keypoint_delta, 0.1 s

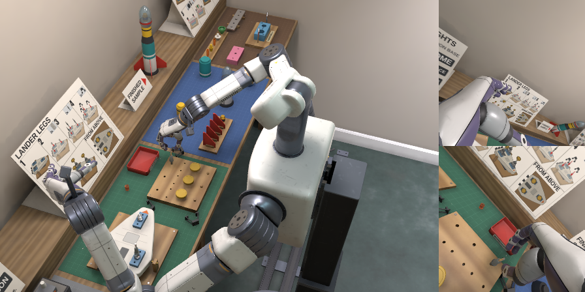R -165 1422 1356, 0 100 0, -100 0 5, 25, tips 15 27 124, 24 67 125, 7 67 125, -10 41 66, -21 39 60. L -368 1005 883, 13 26 96, 96 -26 -6, 96, tips 15 12 123, 21 -106 124, 4 -106 125, -13 -107 122, -28 -104 102. Camera 2364, 1 72 69, 100 -1 0

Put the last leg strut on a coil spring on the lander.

R500505500504499500495499501t500500500i500500500m500501500r500500500l500500500 L500500500
